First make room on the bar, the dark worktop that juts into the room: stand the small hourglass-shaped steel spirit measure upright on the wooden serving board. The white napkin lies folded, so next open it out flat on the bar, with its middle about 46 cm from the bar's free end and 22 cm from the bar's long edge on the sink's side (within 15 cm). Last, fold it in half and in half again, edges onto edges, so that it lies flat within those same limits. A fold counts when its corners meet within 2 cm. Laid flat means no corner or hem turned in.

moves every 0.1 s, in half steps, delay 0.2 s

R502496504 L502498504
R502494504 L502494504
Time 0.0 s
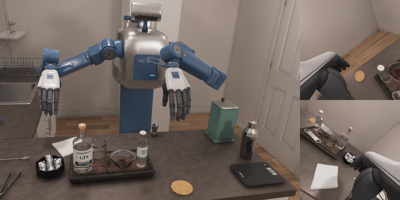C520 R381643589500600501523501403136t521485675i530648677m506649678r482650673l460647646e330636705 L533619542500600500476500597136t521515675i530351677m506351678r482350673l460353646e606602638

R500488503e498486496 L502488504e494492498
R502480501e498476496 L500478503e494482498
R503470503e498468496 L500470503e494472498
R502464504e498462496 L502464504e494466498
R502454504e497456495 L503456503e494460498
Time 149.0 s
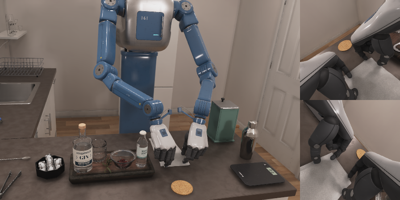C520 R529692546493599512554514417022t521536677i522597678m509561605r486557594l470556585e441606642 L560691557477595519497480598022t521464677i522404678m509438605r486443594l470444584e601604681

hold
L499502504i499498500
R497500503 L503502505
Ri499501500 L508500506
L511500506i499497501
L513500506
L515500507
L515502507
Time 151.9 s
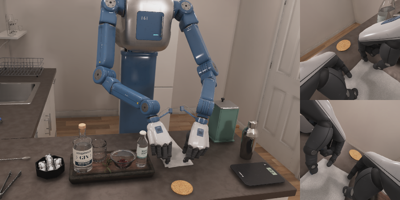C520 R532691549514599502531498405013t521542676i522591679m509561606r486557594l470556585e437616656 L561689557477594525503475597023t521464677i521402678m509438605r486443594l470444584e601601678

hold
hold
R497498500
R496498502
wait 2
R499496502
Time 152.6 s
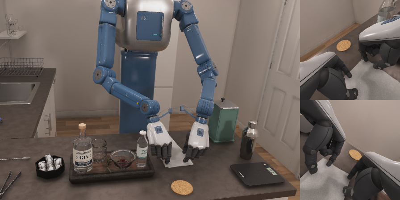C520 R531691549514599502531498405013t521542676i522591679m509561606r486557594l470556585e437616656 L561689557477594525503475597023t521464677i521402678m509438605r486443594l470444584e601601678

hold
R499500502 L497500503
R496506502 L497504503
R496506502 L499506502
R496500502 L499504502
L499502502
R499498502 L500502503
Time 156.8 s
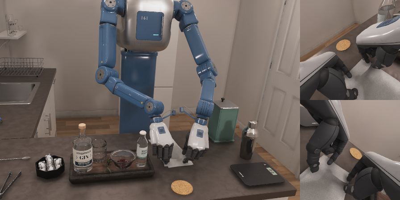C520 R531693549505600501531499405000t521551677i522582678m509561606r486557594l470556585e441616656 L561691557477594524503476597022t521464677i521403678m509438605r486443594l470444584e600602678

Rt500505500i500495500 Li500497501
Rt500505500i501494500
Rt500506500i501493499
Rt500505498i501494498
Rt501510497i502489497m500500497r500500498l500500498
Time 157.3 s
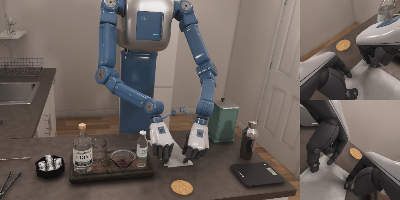C520 R532693549505600501531499405000t521556678i523577679m509561606r486557594l470556585e441616656 L561691557477594524503476597022t521464677i521403678m509438605r486443594l470444584e601602678

Rt501513496i502487496m500499495r500500496l501500496 Li499496500
Rr500500496
R499502502m500500495r500500496l501501496
Rm500500495r500500496l501501496
Rr500501496 L500502503
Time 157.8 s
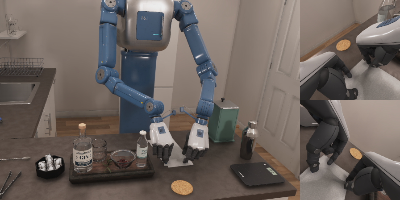C520 R532693549505600501531499405000t521556678i523576679m509561601r486557590l470556581e441616656 L561691557477594524503476597022t521464677i521403678m509438605r486443594l470444584e600602678

Rm500500496r500501496l500501497
Rm500500496r500501496l500501497
Rm500500496r500501496l500501497
Rm500501496r500501496l500501497
hold
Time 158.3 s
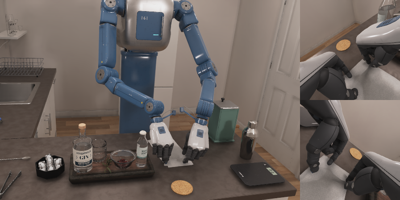C520 R532693549505600501531499405000t521557678i523576679m509561595r486558584l470558576e441616656 L561691557477594524503476597022t521464677i521403678m509438605r486443594l470444584e600602677

Rm500502498r499502498l500501498
Rm500502498
Rr499502499
Rr500502499
hold
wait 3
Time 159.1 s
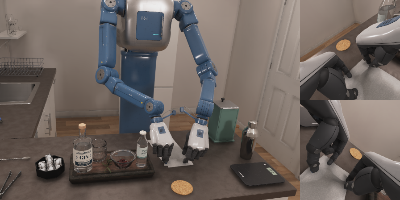C520 R532693549505600501531499405000t521557678i523576679m509564589r486561579l469559572e441616656 L561691557476594524503476597022t521464677i521403678m509438605r486443594l470444584e600602677

hold
hold
hold
hold
hold
hold
hold
hold
Li498495501
hold
hold
Li499496501
hold
hold
hold
Li500496500
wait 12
R499496502 Li499497501
R502492501500500497500
R504488501
R512488502500500497500
R519492502
R520500501
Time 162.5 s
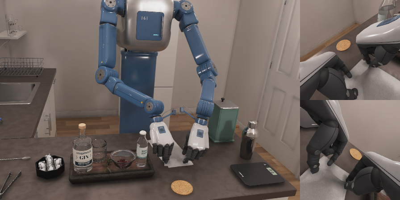C520 R532692549506600501531499405000t521557678i523576679m509564589r486561579l469559572e440616656 L561691557477594524503476597022t521464677i521403678m509438605r486443594l470444584e601602678

R514504501
R509504502
hold
hold
R496498502
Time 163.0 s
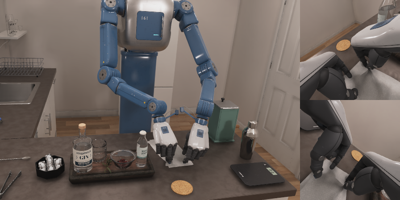C520 R537692549506600501531499405000t521557678i523576679m509564589r486561579l469559572e444615655 L561691557476594524503476597022t521464677i521403678m509438605r486443594l470444584e601602678

hold
hold
R499500502
R499502502
R499502502 Li499496500
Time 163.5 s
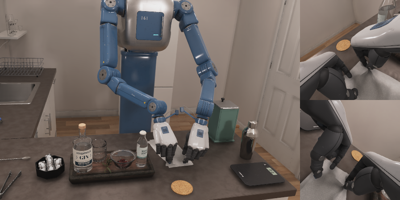C520 R536692549506600501531499405000t521557678i523576679m509564589r486561579l469559572e444615655 L561691557477594524503476597022t521464677i521403678m509438605r486443594l470444584e601602678

R499502502
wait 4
R497502503 L502502504i499497501
L506502505
L511500506
L515502507
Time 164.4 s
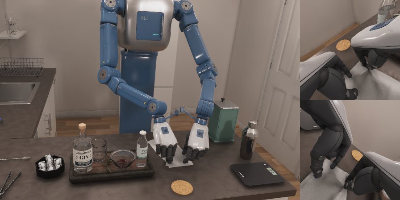C520 R536692549506600501531499405000t521557678i523576679m509564589r486561579l469559572e444615655 L561691557476594524503476597022t521464677i521403678m509438605r486443594l470444584e601602678

L516502508
L516502508
L515502507
L513500506i499499500
L509500505
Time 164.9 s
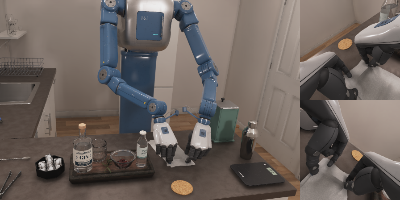C520 R537692549507600501531499405000t521557678i523576679m509564589r486561579l469559572e444615655 L565690558476594524503476597023t521464677i521402678m509438605r486443594l470444584e602601679

Li500499500
hold
Li500499500
Li499500500
hold
L500500503
R497502503
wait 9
Li500500499
Li500500499
Li499500500
Li500499501
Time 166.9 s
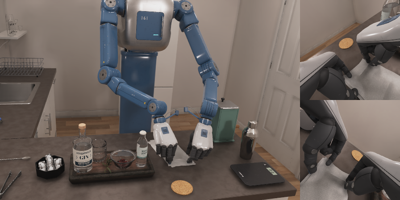C520 R537692549507600501530499405000t521557678i523576679m509564589r486561579l469559572e444615655 L566691558477594525503475597022t521464677i521403678m509438605r486443594l470444584e603601679

Lt500496499i500500501r500500499
Lt501491498i501505499m500500496r500500496l500499497
Lt500493499i500504499m500500495l501500496
Lt500497500i500502500r500500496l501499496
Lt500501501i500498501m500500496r500500496l501499497
Lr500499497l500499498
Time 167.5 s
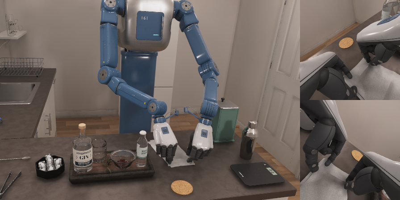C520 R537692549506600501531499405000t521557678i523576679m509564589r486561579l469559572e444615655 L567691558477594525503475597013t522457675i522407677m509438601r486443590l470444581e603601679

Li500499500m500500499r500499499
Li499500500m500500501r500499501l500501501
R499494502 Lm500500503r500500502l501501502
R500488503498500499500 Lr500500502l501501502
R503486505 Lm499500503r500500502l501500502
R514490509 Lr500500502
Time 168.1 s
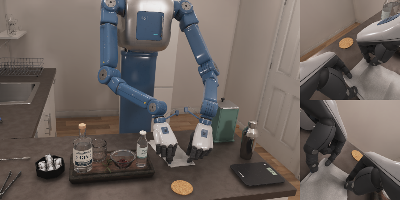C520 R537692549507600500531498405000t521557678i523576679m509564589r486561579l469559572e444615655 L567691558477594525503475597015t522458676i522406678m509438600r486442589l470444580e603601679

R518496510 Li500499500
R514506509 Lm500500502l500500501
R505512507
Lr500500501
R499500502 L497498503
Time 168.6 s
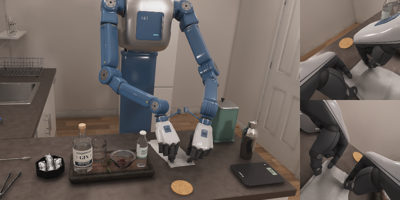C520 R540691550507600500530498405000t521557678i523576679m509564589r486561579l469559572e446616656 L567691558477594525503475597015t522458676i522406678m509439602r486442591l470444582e603601679

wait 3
R499500502 Ll500500501
R497504503
R497506503
hold
hold
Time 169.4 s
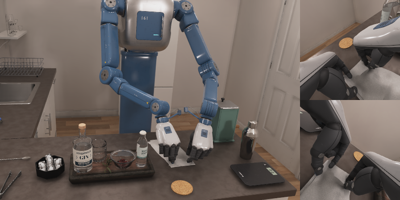C520 R540692550507600500531498405000t521557678i523576679m509564589r486561579l469559572e447616656 L567691558477594525503475597015t522458676i522405678m509439603r486442592l469444583e603601679

R497508503
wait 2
L502498501
L506500502
L512500502
L515500504
L516500506
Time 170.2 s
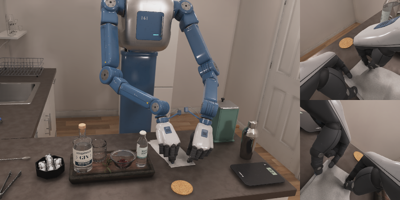C520 R540693550507600500531498405000t521557678i523576679m509564589r486561579l469559572e447615656 L567691558477594525503475597015t522458676i522406678m509439603r486442592l469444583e603601679

L515500504
L509500502
L503500503
Lt500506500i499496500m500499502r500501502l501501501
Li499495501
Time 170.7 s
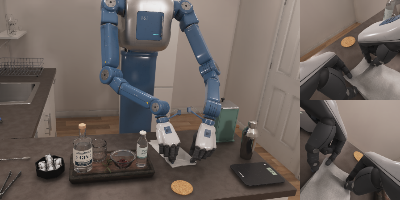C520 R540693550507600500531498405000t521557678i523576679m509564589r486561579l469559572e447615656 L571691559476594525503475597015t522458676i522406677m509439603r486442592l469444583e605601680

hold
Li499495501m500500501
L502500501i498495501
L504502501
L507502504i498495501
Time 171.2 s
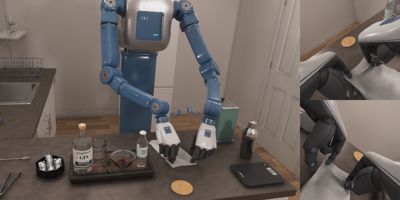C520 R540693550507600500531498405000t521557678i523576679m509564589r486561579l469559572e447615656 L571691559477594524503476597021t521464676i522405678m509438605r486443594l470445585e605601680

L509502505
L507502504i498495501
hold
hold
R496508502
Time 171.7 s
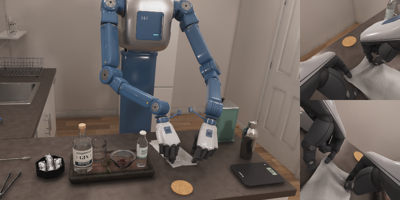C520 R540693550507600500531498405000t521557678i523576679m509564589r486561579l469559572e447615656 L573691559476594524503476597022t521464676i521403678m509438605r486443594l470445585e606601680

Rt501512496
R497508500t501506498i501493498m500499503r500499502l501499502
Rt500494499i499506500m500498510r500496505l501499505
R498508499t500485499i498518500m500500511r500497512l501497510 Li499495500
R498508499t500484499i498517499m500499511r500498507l501498506
R498506499502500501500t500483500i498517499m500500507r500500504l500499503
R498504499t500486500i499512498r500500503l500500503
R498504499t499488501i499509499
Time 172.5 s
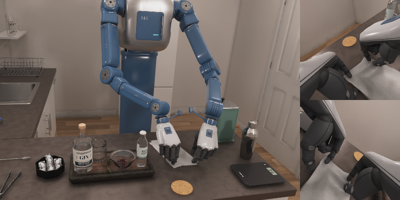C520 R541693549507600500531498405005t522549676i522587678m509563601r486557589l470556581e448615655 L573691559476594524503476597022t521464676i521403678m509438605r486443594l470445585e606601680

R497504500t499495501i500506500r500500504l501499503
R496502499500500503500t499504501i500496501m499500499r500500501l501500500
R496502499t500510500i501490500m500499495r500500496l501500496 Li498495501
hold
Rm500500495r500500496
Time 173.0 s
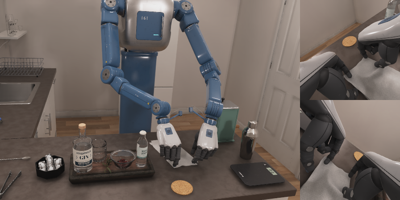C520 R541693548506600501531500405019t522540676i521599677m509562605r486557593l470556584e449614654 L573691559476594524503476597023t521464676i521403678m509438605r486443594l470445585e606601680

Rt499503499i500497499m500500495r500500496l501501497
Rt499500500i500499500r500501496l501501497
Rt499499500i500501500m500500496r500501496l500501497 Li499496501
Rt499497501i499503501m500501498r499501498
R497500500t499496501m500501500r499501500l499500500 L499500504
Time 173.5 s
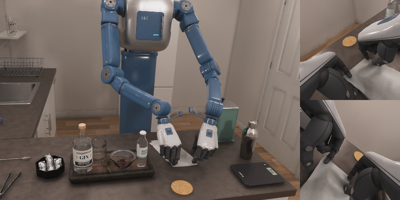C520 R541693548505600501531500405004t523550675i522589676m509562596r486557586l471557578e450614654 L573691559476594524503476597023t521464676i521402678m509438605r486443594l470445585e606601680

R496486502i499503501m500500503r499500502l500500502 L499488504
R496470502m500500505r500500504l501499503 L497472503
R497458503m500500505r500500504l501499503 L496458502i500501500
R499456502t500494501r500500503l500500502 L497454503i501503499
R497470503m499500503r500500503l500500502 L497470503
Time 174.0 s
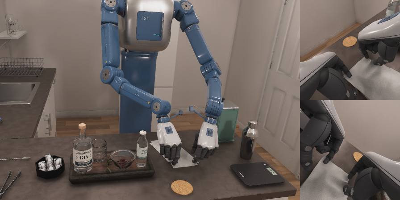C520 R541691548505600501531500405010t522546676i522593678m509562597r486558587l469557578e448614654 L573688559477594525503475597024t521464676i520399679m509438605r486443594l470445585e607601681

Rm499500503r500500503l500500502 Li500502499
Rm499500503r500500503l500500502 Li500501500
Rm500500503r500500503l500500502
Rm500500503r500499502l501500502
L497496503
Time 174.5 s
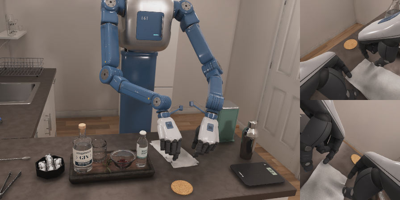C520 R541685548505600501531500405015t522541677i522593678m509561602r486558592l469556582e447614654 L573683559477594525503475597023t521464676i521402678m509438605r486443594l470445584e609600681

R493496512500498500500t500496500i500503500l501499501 L493496512
R483496533500494500500t500495500i500504500 L481496529498500499500
R473496555500490500500 L469496550500500497500
R461496572499488502500 L457496568500500497500
R457498584500488503500e435520535 L450494576500502497500
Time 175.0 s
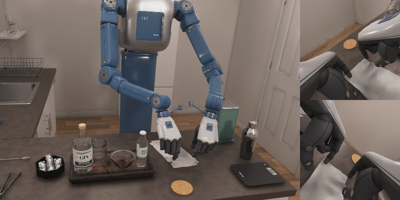C520 R540685551505600501532500405020t522538677i522595678m509562605r486557594l470556584e445615656 L572682561477594524503476597023t521465676i522402678m509438605r486443594l470445584e610601684

R453498588502486504500 L449496580
R453498588503484503500 L449496577501502498500
R456500588503484503500 L451500579503502497500
R456500588503486503500 L449498580503502497500
R455498590503486503500 L448498582503502497500e505514541
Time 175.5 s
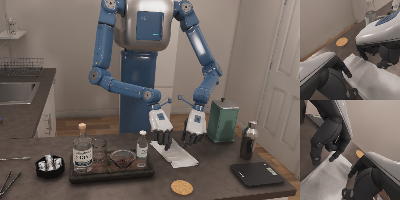C520 R529684572503600501544499410022t521536677i522597678m509562605r486557594l470555584e426622668 L560681580480595523502477597023t521465676i522402678m509438605r486443594l470445585e614608700

R455500590502486504500 L449498580e505512538
R457502587502486504500 L454500578501502498500
R464508579503488503500 L460506571
R473518564504492501500 L472516560503500500500
R482528550503496503500 L481524549503500500500
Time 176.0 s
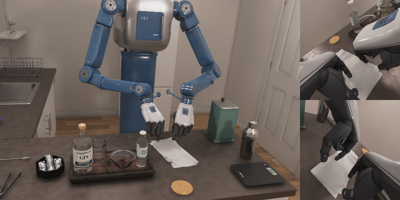C520 R518683596500600500555500416022t521536677i522597678m509562605r486557594l470555584e407623681 L547681601483596523502477597023t521465676i522402678m509438605r486443594l470445584e616612713

R488530540 L488528540
R493524531e491500511 L493522528
R496512515 L496510515
hold
R499498502 L499498502
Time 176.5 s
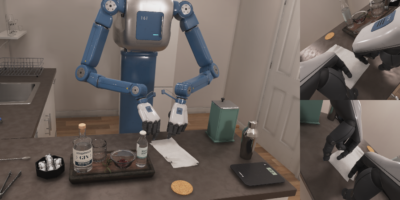C520 R513690609499600502558502419022t521536677i522597678m509562605r486557594l470555584e401624688 L543687613483596524502476597023t521465676i522402678m509438605r486443594l470445584e615615722

hold
hold
hold
R500498503
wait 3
R499502502 L499504502
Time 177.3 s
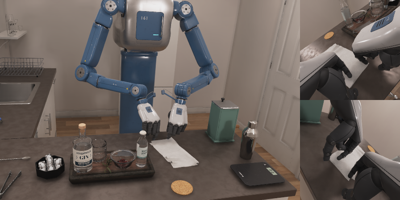C520 R513690609499600502558503419022t521536677i522597678m509562605r486557594l470555584e400624688 L542687614483596524503476597023t521465676i522402678m509438605r486443594l470445584e615615722

R499504502 L499508502
R499506502 L500510503
R499506502 L500510503
R497504503
hold
hold
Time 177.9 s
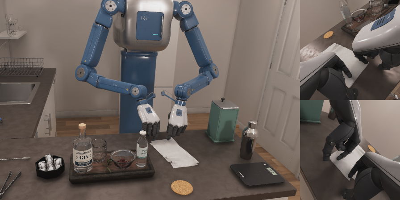C520 R513692609499600502558503419022t521536677i522597678m509562605r486557594l470555584e401624689 L543690614483596524503476597023t521465676i522402678m509438605r486443594l470445584e615615722

hold
hold
R499504502
R499508502
R500508503
R500508503
